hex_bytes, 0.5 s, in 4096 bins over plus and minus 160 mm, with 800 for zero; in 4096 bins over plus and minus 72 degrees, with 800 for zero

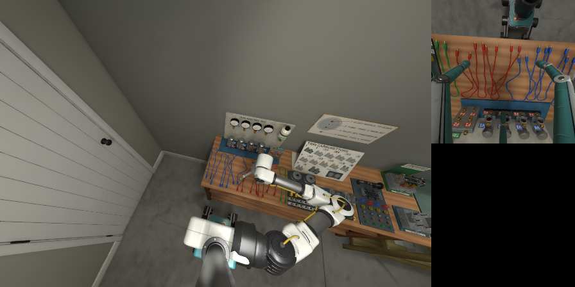R 254 983 320, 2 100 8, -75 -4 66, 172, tips 0 -92 200, 80 46 200, -80 46 200. Base. Camera 1184, 0 86 51, 100 0 0

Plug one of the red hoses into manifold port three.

77162386F80D84657E4488008FD8037267868038D9786804800800800
